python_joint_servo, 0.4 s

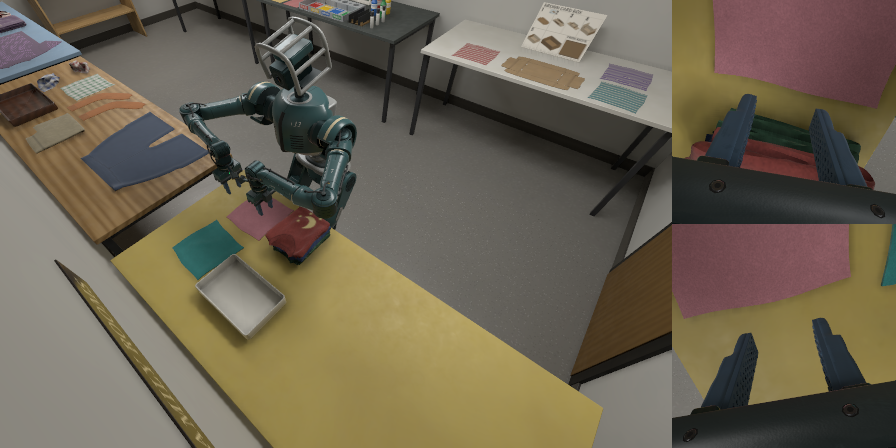R joints 88 39 -90 119 87 -90 -10, 378 -116 122, 2 0 -100, 100 0 2, 46. L joints 86 33 -88 118 86 -92 -4, 370 84 120, 2 0 -100, -100 -2 -2, 44. Torso joints 365. Base. Camera 841 890 1125, -47 -41 -78, -64 76 -2
right.servo_j([1.542, 0.679, -1.572, 2.080, 1.524, -1.563, -0.172])
right.gripper.move(0.046)
left.servo_j([1.497, 0.577, -1.531, 2.063, 1.494, -1.598, -0.070])
left.gripper.move(0.044)
torso.move(0.365)
base.move(0.000, 0.000, 0.000)

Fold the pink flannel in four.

right.servo_j([1.421, 0.625, -1.683, 2.078, 1.361, -1.455, -0.110])
left.servo_j([1.364, 0.559, -1.631, 2.072, 1.332, -1.506, -0.019])
torso.move(0.366)
